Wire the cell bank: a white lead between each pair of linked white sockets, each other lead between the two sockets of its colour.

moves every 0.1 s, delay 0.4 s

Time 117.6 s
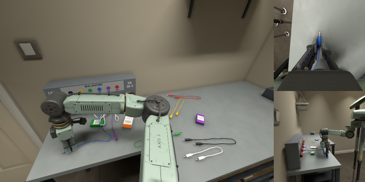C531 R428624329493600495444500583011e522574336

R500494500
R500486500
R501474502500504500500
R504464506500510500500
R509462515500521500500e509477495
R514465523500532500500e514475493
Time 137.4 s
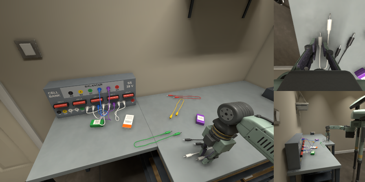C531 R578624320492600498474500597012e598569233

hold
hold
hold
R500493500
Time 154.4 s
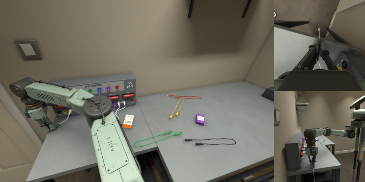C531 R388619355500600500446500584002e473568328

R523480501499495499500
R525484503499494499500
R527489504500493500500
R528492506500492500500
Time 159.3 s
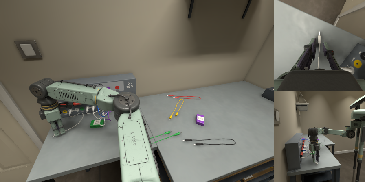C531 R403623351493600495439500580022e495570335

hold
hold
hold
hold
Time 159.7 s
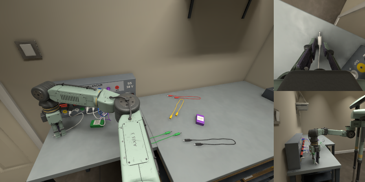C531 R403625351493600495439500580022e495571335

hold
hold
hold
R500494500
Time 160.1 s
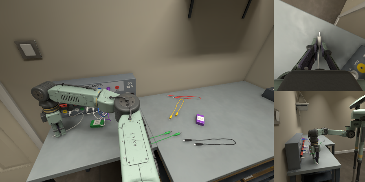C531 R403625351493600495439500580011e495572335

R500486500500501500500
R500474500500506500500
R500467500500514501500e500481497
R500468500499527502500e504481497
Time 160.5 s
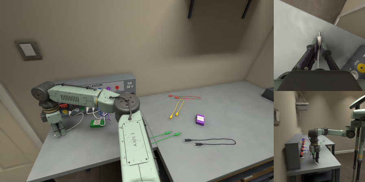C531 R403625351493600495439500580010e495571335

R502476502499539502500e509483497
R506484506499548503500e515484498
R511490510500550503500e520485498
R517495514500551503500e523489499
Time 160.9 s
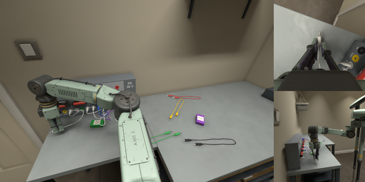C531 R403613351491600496452499588010e496565334

R520500516500550503500e521491499
R520504517501551503500e520488497
R518507514502550502500e513487496
R515510512503546502500
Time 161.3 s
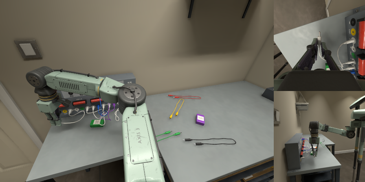C531 R405607353487599502510499599010e501559333

R511512511502539501500
R506512513501528501500
R502511515501517500500
R498509514501507500500e492503501
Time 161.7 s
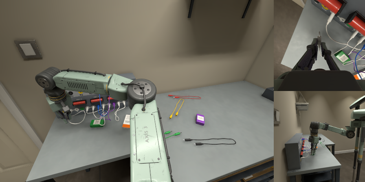C531 R413608360488598513575500566010e509554332

R497507512e494501500
R498504507e497501500
hold
hold
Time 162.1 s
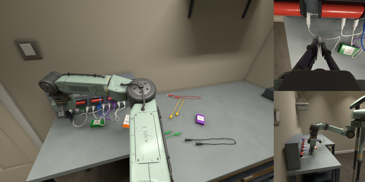C531 R416614366495598520596500528010e507555332

R500500502
R498500510
R496501518
R495501519
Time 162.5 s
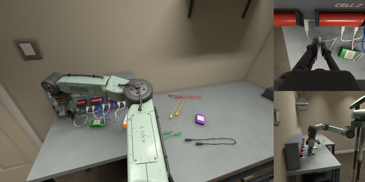C531 R415615369494598520596500527010e506555332

R496500515
R497498509504500501500
R499497506508500502500
R499497504512500504500
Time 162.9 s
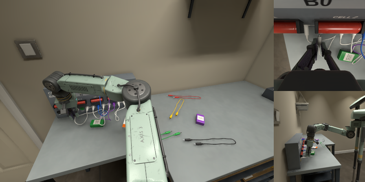C531 R414615374494598520596500527010e503557333

R499497504516500505500
R500499504516500505500
R500500504514500504500e514502501
R499500508509500503500e508506502
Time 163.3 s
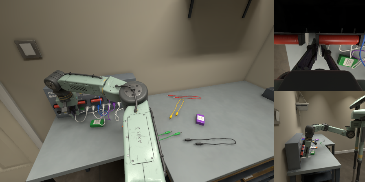C531 R413615377494597524596499528010e503557333

R498500511505500502500e502506502
R497500512e499503501
R497500512
hold
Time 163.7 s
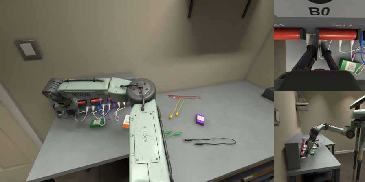C531 R413615377488590543596500528010e509556333

R499501510
R500501505
R500501502
R500501501
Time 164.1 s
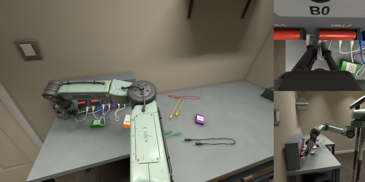C531 R413615378487589545596500528011e509557333

hold
R500501501
hold
hold
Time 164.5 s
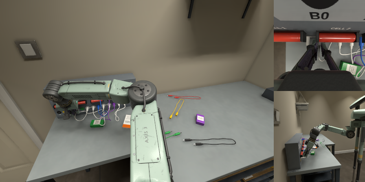C531 R413615378487588546596500528010e510557333

R500501500501500500510
hold
R500500500500500500500
hold
R501497498
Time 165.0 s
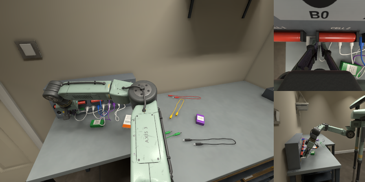C531 R413615378486587547596500528012e510557333

R502493494
R505484488
R511474483e514496498
R523465482e526494496
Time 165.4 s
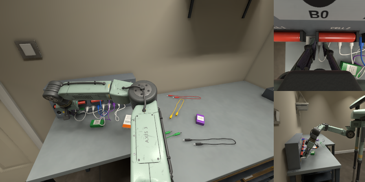C531 R413615378486587547596500528020e510557333

R536462485e535499496
R544460487e540497493
R546459488
R547458489
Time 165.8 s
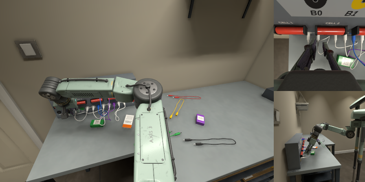C531 R418605372486587547596500528021e517554332

R547458489
R549460489499502499500e538486480
R551464489498504499500e537487478
R555471489497508499500e536490477
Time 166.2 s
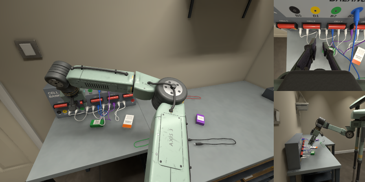C531 R437587367486587547596500528021e534551327

R559480491496512499500e535493476
R563488492495517499500e535496475
R565495493495521499500e533498474
R565499494495522500500e534497469
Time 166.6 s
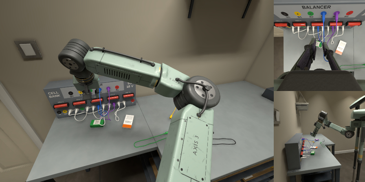C531 R458572362489588546597501523021e550546319

R565501494496522501500e533495465
R565503494497523501500e532499465
R563507493498524501500e530504467
R561515493496525502500e527509470
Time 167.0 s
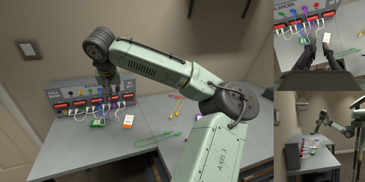C531 R485569359501591542600501496021e565545307

R558524492494526504500e525513472
R553533492493526504500
R549538491491526505500e519511474
R546541491490526506500e515503471
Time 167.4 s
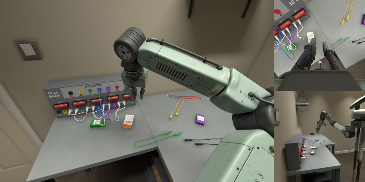C531 R512572357511593536592503462021e579547293

R547541491490527506500e515508473
R546540491492526507518e515517477
R542538492494524507500
R534533494496519505500
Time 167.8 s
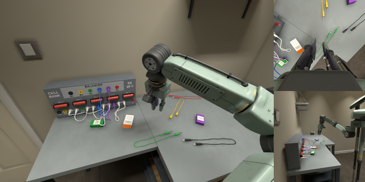C531 R533588353515597519571503430021e587552281

R522526496498512503500
R512521498499507501500
R505516499
R501510500
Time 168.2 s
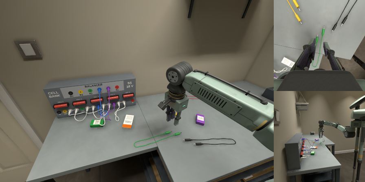C531 R551604350509599505543500410033e593560273

R500505500500500500500
hold
hold
hold
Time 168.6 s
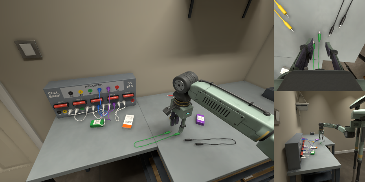C531 R555611350508600503537500407039e595564271

R503503501500501501483
R506508502500502502500
R511514503499503503500e502507497
R514519504499503503500e502508497
R510521503499502502500
